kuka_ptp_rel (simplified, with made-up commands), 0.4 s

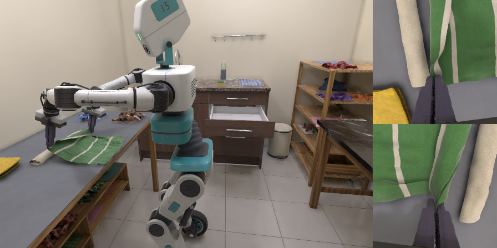R joints 90 28 -103 80 -103 67 -33, 609 -150 831, 31 -1 -95, 95 -1 31, 4. L joints 97 25 -104 71 86 -69 -43, 642 157 885, 31 -1 -95, -95 1 -31, 3. Torso joints 319. Base. Camera -192 1058 1351, 14 -93 -35, -99 -15 -2

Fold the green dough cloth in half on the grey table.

R: PTP_REL {A1 0.52, A2 -0.20, A3 0.49, A4 -0.50, A5 1.27, A6 1.03, A7 -0.91}
R: GRIP(2.1)
L: PTP_REL {A1 -0.06, A2 -2.33, A3 1.29, A4 -5.56, A5 1.64, A6 -1.63, A7 -3.81}
L: GRIP(0.8)
